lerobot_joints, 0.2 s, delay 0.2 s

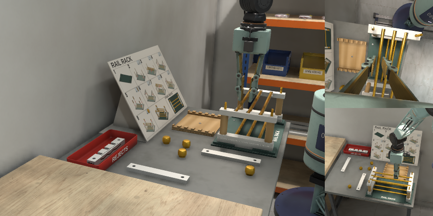R joints 22 19 128 0 33 -43, 539 -208 936, 0 0 -100, -36 93 0, 24. Torso joints 14. Base. Camera 1700 452 1316, -69 -65 -32, -69 72 3
{"j1.pos": 22.1, "j2.pos": 19.0, "j3.pos": 127.6, "j4.pos": -0.3, "j5.pos": 33.5, "j6.pos": -42.9, "grip.pos": 14, "t1.pos": 14.2, "forward.pos": 0.0, "left.pos": 0.0, "turn_left.pos": 0.0}

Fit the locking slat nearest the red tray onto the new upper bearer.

{"j1.pos": 22.1, "j2.pos": 17.8, "j3.pos": 126.6, "j4.pos": -0.2, "j5.pos": 35.7, "j6.pos": -42.7, "grip.pos": 14, "t1.pos": 14.2, "forward.pos": 0.0, "left.pos": 0.2, "turn_left.pos": 0.0}
